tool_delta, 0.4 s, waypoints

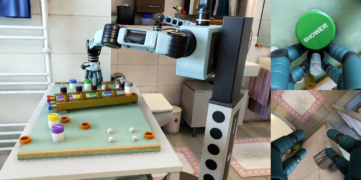R 152 245 1656, 0 100 0, -57 0 -82, 34, tips 18 -25 131, 19 25 131, -19 25 131, -19 -24 131. L -228 404 1330, -1 100 0, -83 0 56, 3, tips 19 9 131, 19 -10 131, -19 -11 132, -19 10 131. Base. Camera 432, 1 31 95, 100 -4 0

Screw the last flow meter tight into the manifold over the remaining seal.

R500500500500500500499t500500500i500500500m500500500r500500500 L500500465500500500497t500490495i500516492m500517492r500484492
